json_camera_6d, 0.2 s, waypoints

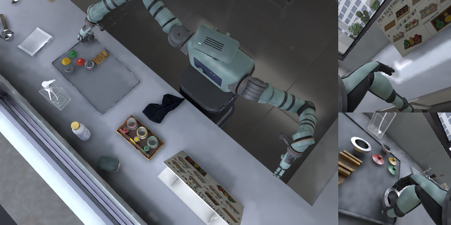R -489 -440 1678, -2 34 94, -90 41 -17, 50, tips 13 8 104, 18 69 105, 3 71 105. L 524 253 1336, -2 34 94, 40 -86 32, 81, tips 13 10 103, 18 -89 104, 3 -89 105. Base. Camera 1479, 2 -34 -94
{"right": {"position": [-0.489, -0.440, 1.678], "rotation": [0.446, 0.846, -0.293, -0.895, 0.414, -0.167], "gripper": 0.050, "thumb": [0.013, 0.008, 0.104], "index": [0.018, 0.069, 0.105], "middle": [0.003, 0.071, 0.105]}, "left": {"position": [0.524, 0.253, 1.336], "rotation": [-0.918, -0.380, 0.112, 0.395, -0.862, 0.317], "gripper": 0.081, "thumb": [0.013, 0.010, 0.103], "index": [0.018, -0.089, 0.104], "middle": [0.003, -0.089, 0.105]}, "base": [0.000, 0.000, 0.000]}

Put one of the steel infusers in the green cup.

{"right": {"position": [-0.489, -0.440, 1.678], "rotation": [0.444, 0.846, -0.293, -0.896, 0.414, -0.164], "gripper": 0.034, "thumb": [0.013, 0.007, 0.104], "index": [0.018, 0.064, 0.105], "middle": [0.003, 0.072, 0.105]}, "left": {"position": [0.524, 0.253, 1.336], "rotation": [-0.918, -0.380, 0.111, 0.395, -0.862, 0.316], "gripper": 0.081, "thumb": [0.013, 0.010, 0.103], "index": [0.018, -0.089, 0.104], "middle": [0.003, -0.089, 0.105]}, "base": [0.000, 0.000, 0.000]}
